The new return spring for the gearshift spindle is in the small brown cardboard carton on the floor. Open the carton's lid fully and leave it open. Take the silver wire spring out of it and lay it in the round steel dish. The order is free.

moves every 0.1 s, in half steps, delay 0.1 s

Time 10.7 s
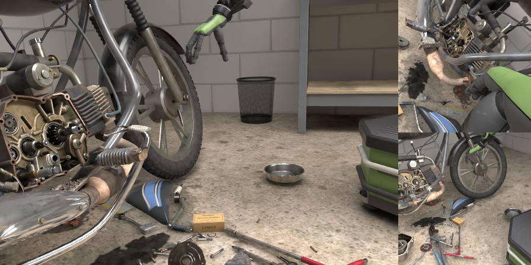C513 R508510546500600500412500453096t515488623i521606624m504606625r487607622e576410576

hold
Rm500498500
Ri498500500m500481499r500489501
Ri496500500m500456485r500458494
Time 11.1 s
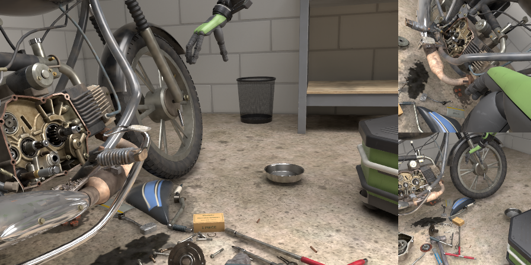C513 R508510546500600500412500453096t515488623i521606624m504602625r487605622e576410576

Ri495500500m502444462r502436467
Rm502457456r503448447
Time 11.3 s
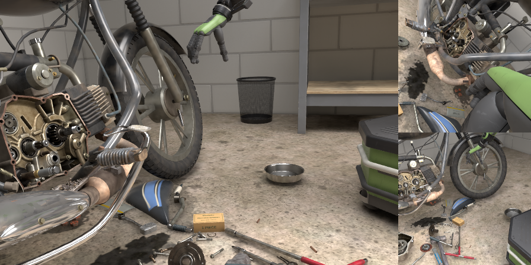C513 R508510546500600500412500453087t515488623i518605624m504574618r487579621e576410576

Ri498500500m502481467r502476456
Rr501496478
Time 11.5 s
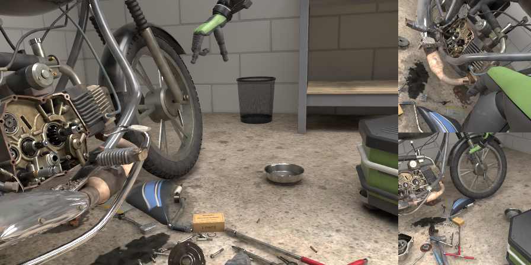C513 R508510546500600500412500453071t515488623i516604624m506544582r490540575e576410576

Rm500499494r500499493
Rm500500496r500500495
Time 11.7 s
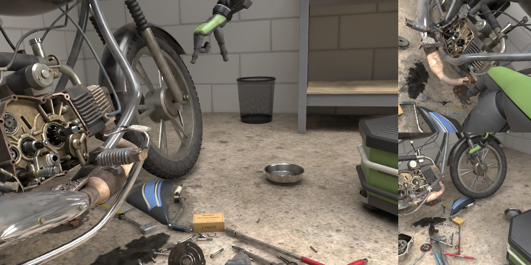C513 R508510546500600500412500453072t515488623i516605624m506544578r490540570e576410576

R502494506498500504500
R503486516494502512500
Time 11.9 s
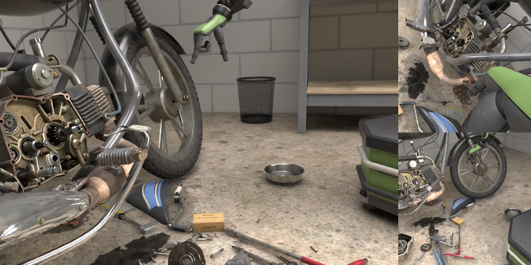C513 R508510546499600500412499453072t515488623i516605624m506544575r490540567e576410577

R507476526489504522500r500500499
R511470530487506528500
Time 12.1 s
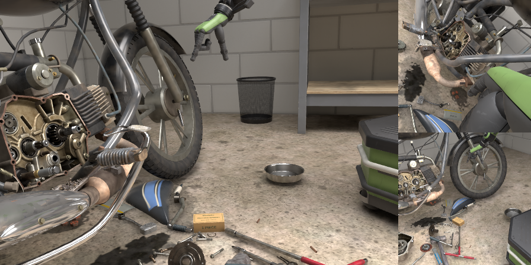C513 R508508548495600497411494454072t515488623i516605624m506544575r490540567e578410580

R515470529485508531500
R517474521483510531500
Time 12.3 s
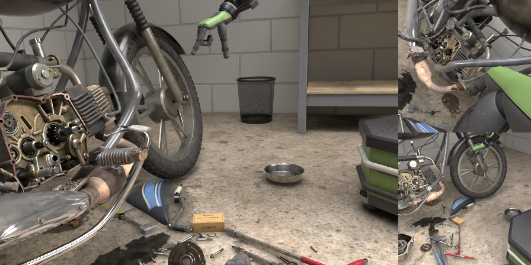C513 R509505551484598493412483457072t515488623i516605624m506544575r490540566e583412589

R520478513483512531500
R518484507483512529500
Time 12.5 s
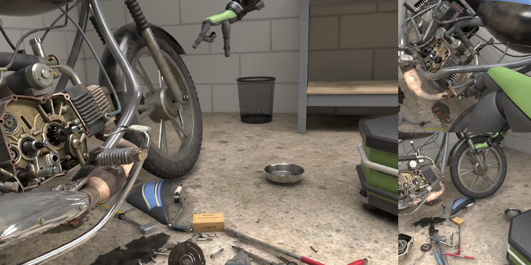C513 R511502553470595487413467463072t515488623i516605624m506544575r490540566e594422605

R514492503481516527500
R510502498481518525500
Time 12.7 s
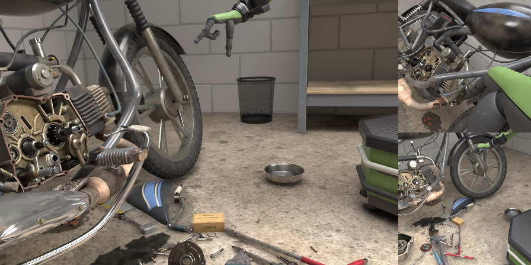C513 R512500553460590482415457470072t515488623i516605624m506544575r490540566e601434612

R506518490481520523500
R501534482479522517500
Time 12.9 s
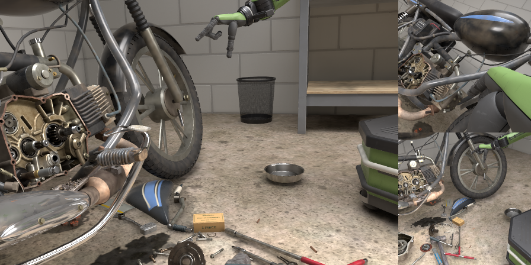C513 R512501553453586480417450477072t515488623i516605624m506544575r490540566e604442614

R495554468480524511500
R488570454482522503500
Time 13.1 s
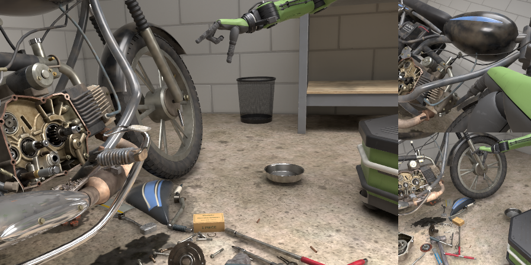C513 R512506550446581478418443490072t515488623i516605624m506544575r490540566e613472611

R484582441484520495500
R484584433486516489500
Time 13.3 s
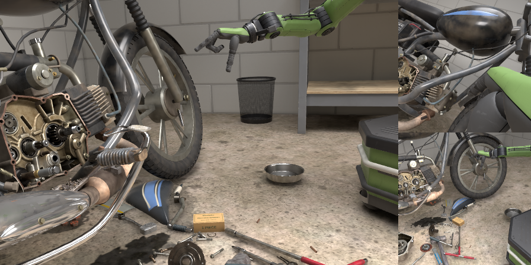C513 R510512545445580477418443497072t515488623i516605624m506544575r490540566e615482606

R487582429490510488500
R487580427493506486500
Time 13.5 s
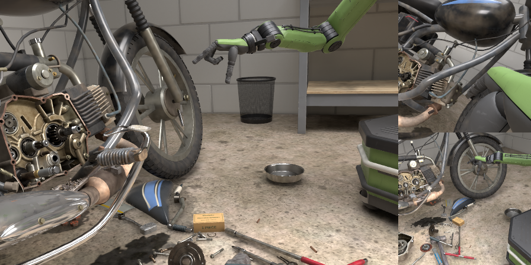C513 R509523536448582476415448505072t515488623i516605624m506544575r490540566e617502587

R489576426495504484500
R491574422497502482500
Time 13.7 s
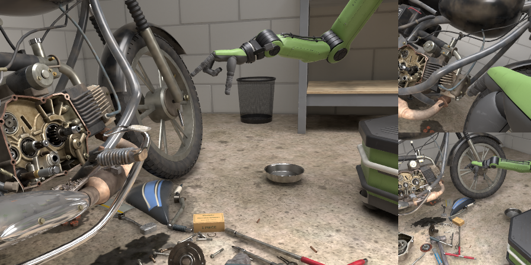C513 R507531529453584475412453507072t515488623i516605624m506544575r490540566e616508575

R491572422499500480500
R491572422499498480500
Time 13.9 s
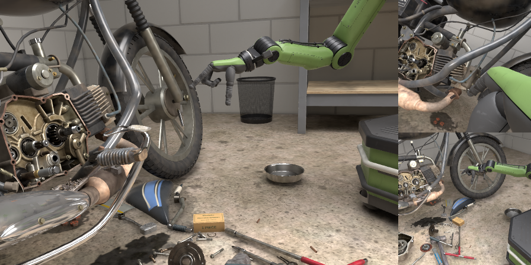C513 R507538521459587475409459508072t515488623i516605624m506544575r490540566e615512565

R491572422501498478500
R491574424505496474500
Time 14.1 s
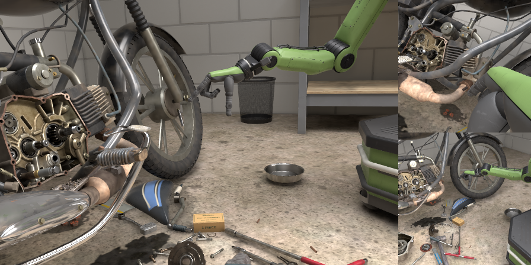C513 R506544515464589474407464507072t515488623i516605624m506544575r490540566e614513560

R487572429509496472500
R484572443511496468500
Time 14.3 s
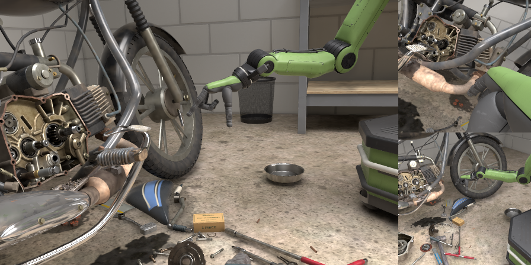C513 R505552507473593476404473505072t515488623i516605624m506544575r490540566e611513550

R486564459513496470500
R491548478513496474500
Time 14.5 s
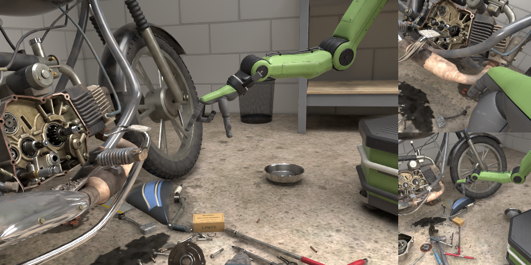C513 R504561501486597481401486502072t515488623i516605624m506544575r490540566e602508538

R494530490509498482500
R498512498504500490500
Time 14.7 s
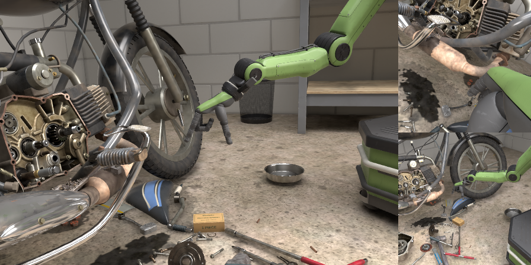C513 R504564500492598484400492501072t515488623i516605624m506544575r490540566e600507536

R500504500
hold
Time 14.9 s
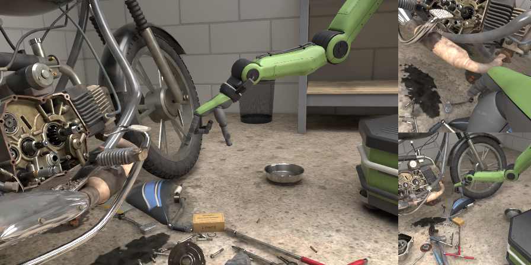C513 R504565499495599485400495501072t515488623i516605624m506544575r490540566e598505534

hold
R500500502
R500508502e502510502
R500520502e502522502
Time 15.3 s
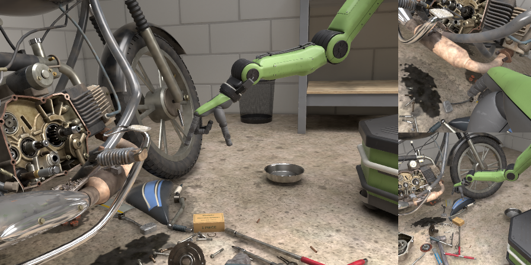C513 R503565499495599485400495501072t515488623i516605624m506544575r490540566e598505534

R500534500e502534500
R500542500e500542500
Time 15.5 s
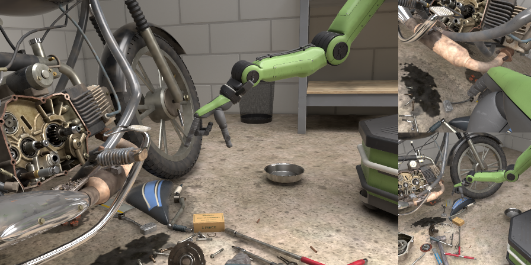C513 R504567500494599485400495501072t515488623i516605624m506544575r490540566e598507534

R500552500e500544498
R500556500e498544498
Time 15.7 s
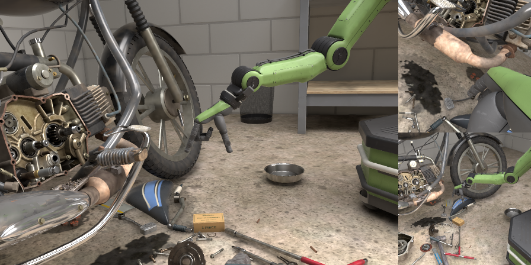C513 R504573500495599485400495501072t515488623i516605624m506544575r490540566e598513534

R500550498e498544498
R500544498e500544500
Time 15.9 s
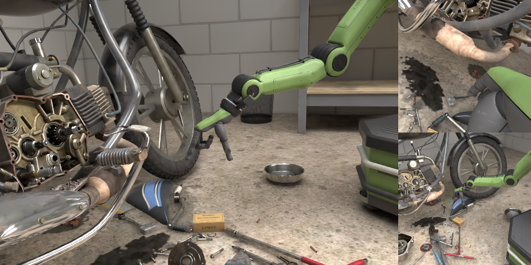C513 R504577500495599485400495501072t515488623i516605624m506544575r490540566e598515534

R500542500e500544500
R500544500e500544500
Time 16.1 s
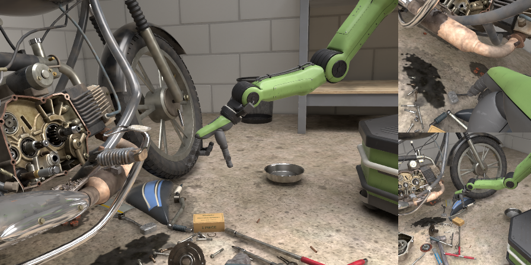C513 R504583499495599484400495501072t515488623i516605624m506544575r490540566e598522534

R500546500e500544500
R500542500e500546500
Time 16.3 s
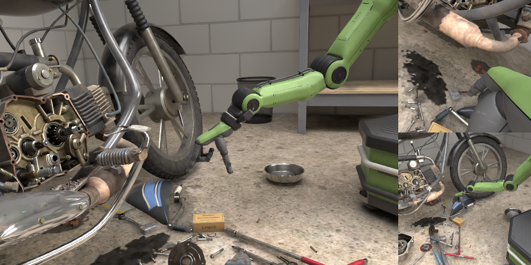C513 R504588499495599484400495501072t515488623i516605624m506544575r490540566e598527534

R500544500e500544500
R500542500e500544500
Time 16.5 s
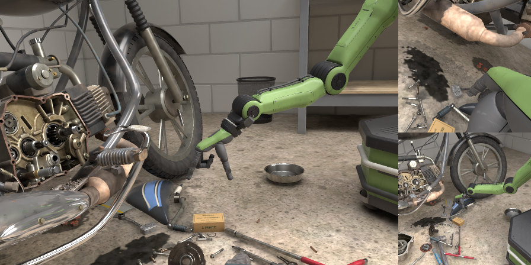C513 R504592499495599484400495501072t515488623i516605624m506544575r490540566e598531534

R500544500e500544500
R500544500e500546500
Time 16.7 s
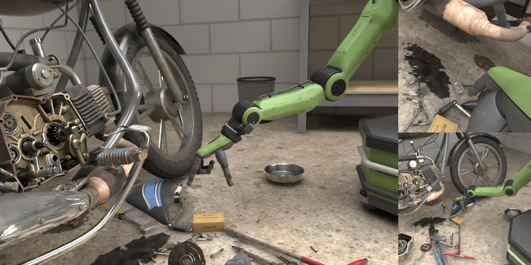C513 R504596499495599485400495501072t515488623i516605624m506544575r490540566e598533534

R500546500e500546500
R500544500e500546500
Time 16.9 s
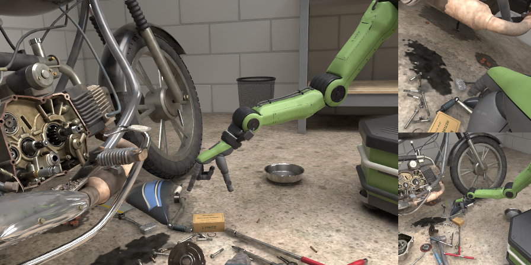C513 R504600499495599484400495501072t515488623i516605624m506544575r490540566e598538534

R500542500e500546500
R500540500e502546502
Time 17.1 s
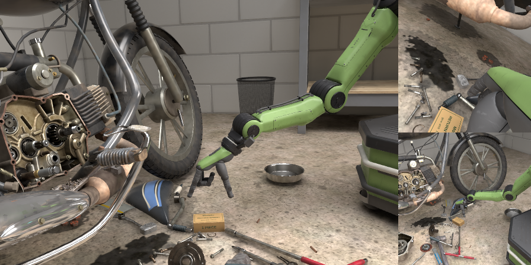C513 R504605499495599484400495501072t515488623i516605624m506544575r490540566e598543534

R500532500e502546504
R500520500e502532502
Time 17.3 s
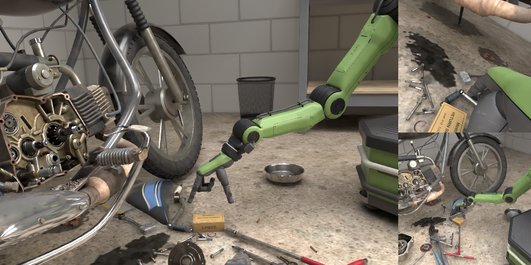C513 R504610499495599485400495501072t515488623i516605624m506544575r490540566e598550534

hold
hold
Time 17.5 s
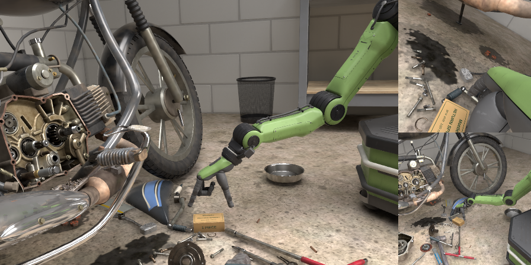C513 R504612499495599485400495501072t515488623i516605624m506544575r490540566e598552534

hold
hold
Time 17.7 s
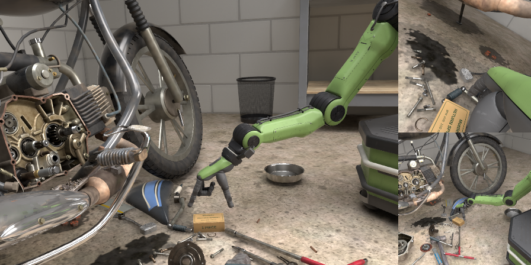C513 R503612499494599485400494501072t515488623i516605624m506544575r490540566e598552534

hold
R493518476498500496500
R486536455496500490500
